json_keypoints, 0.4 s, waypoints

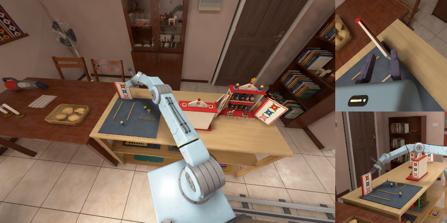R 901 203 202, 70 47 -53, 54 -84 -2, 36. Base. Head -19 49. Camera 13 159 770, 62 -21 -76, -32 -95 0
{"arm": {"points": [816.3, 146.6, 265.9, 885.6, 226.6, 202.9, 916.1, 179.6, 201.6]}, "base": [0.0, 0.0, 0.000], "head": [-0.331, 0.857]}

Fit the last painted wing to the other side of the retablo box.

{"arm": {"points": [821.0, 155.7, 246.0, 890.1, 235.4, 182.4, 920.5, 188.5, 181.3]}, "base": [-0.1, -0.1, 0.000]}
